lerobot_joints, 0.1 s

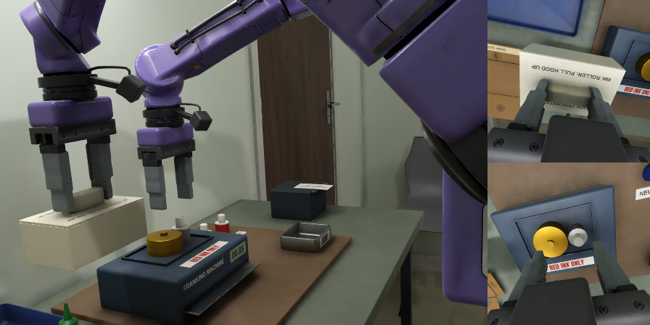R joints 132 -13 15 67 18 -76 42, 590 -64 967, 0 0 -100, 0 -100 0, 64. L joints 141 12 29 83 -6 -80 53, 558 151 1023, 0 0 -100, 3 -100 0, 55. Torso joints 713. Base. Camera 77 563 1154, 50 -85 -17, -87 -49 -7
{"right_j1.pos": 132.3, "right_j2.pos": -12.8, "right_j3.pos": 15.2, "right_j4.pos": 67.1, "right_j5.pos": 17.9, "right_j6.pos": -75.5, "right_j7.pos": 42.2, "right_grip.pos": 68, "left_j1.pos": 141.0, "left_j2.pos": 11.9, "left_j3.pos": 28.7, "left_j4.pos": 82.9, "left_j5.pos": -5.6, "left_j6.pos": -80.1, "left_j7.pos": 52.9, "left_grip.pos": 58, "t1.pos": 712.5, "forward.pos": 0.0, "left.pos": 0.0, "turn_left.pos": 0.0}

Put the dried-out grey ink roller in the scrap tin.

{"right_j1.pos": 131.3, "right_j2.pos": -12.1, "right_j3.pos": 14.4, "right_j4.pos": 68.4, "right_j5.pos": 16.8, "right_j6.pos": -73.0, "right_j7.pos": 40.5, "right_grip.pos": 41, "left_j1.pos": 141.0, "left_j2.pos": 11.8, "left_j3.pos": 28.8, "left_j4.pos": 82.9, "left_j5.pos": -5.5, "left_j6.pos": -80.2, "left_j7.pos": 52.9, "left_grip.pos": 48, "t1.pos": 712.5, "forward.pos": 0.0, "left.pos": 0.0, "turn_left.pos": 0.0}
